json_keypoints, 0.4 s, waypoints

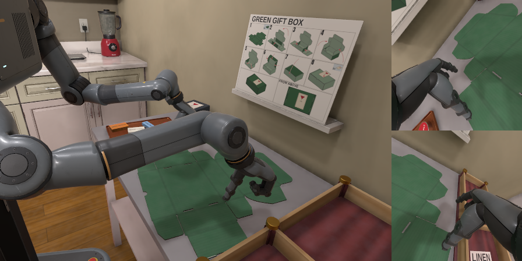R 686 -232 115, -5 5 -100, 99 10 -4, 71, tips 17 -13 122, 29 105 123, 6 44 75, -13 40 67. L 574 182 82, -16 0 -99, -98 -8 16, 71, tips 17 13 122, 29 -105 124, 6 -43 75, -13 -40 67. Base. Camera 455 -684 529, 17 88 -45, 99 -16 4
{"right": {"points": [691.7, -238.1, 234.4, 640.8, -236.5, 116.7, 730.9, -227.5, 112.7], "thumb": [16.9, -12.9, 121.9], "index": [29.0, 105.0, 123.5], "middle": [5.6, 43.5, 74.7], "ring": [-13.1, 40.4, 67.0]}, "left": {"points": [593.5, 182.6, 200.9, 529.8, 178.7, 89.6, 619.1, 185.9, 75.2], "thumb": [16.9, 12.9, 121.9], "index": [29.0, -105.0, 123.5], "middle": [5.6, -43.5, 74.7], "ring": [-13.1, -40.3, 67.1]}, "base": [0.0, 0.0, 0.000]}

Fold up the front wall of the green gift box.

{"right": {"points": [685.0, -230.4, 205.5, 626.1, -251.6, 93.5, 710.4, -221.2, 80.1], "thumb": [16.8, -12.7, 121.9], "index": [29.1, 105.0, 123.5], "middle": [5.6, 43.7, 75.4], "ring": [-13.0, 40.4, 66.9]}, "left": {"points": [593.6, 182.6, 201.1, 529.8, 178.7, 89.8, 619.2, 186.0, 75.4], "thumb": [16.8, 12.6, 122.0], "index": [29.1, -105.0, 123.5], "middle": [5.6, -43.6, 75.4], "ring": [-12.9, -39.9, 67.1]}}
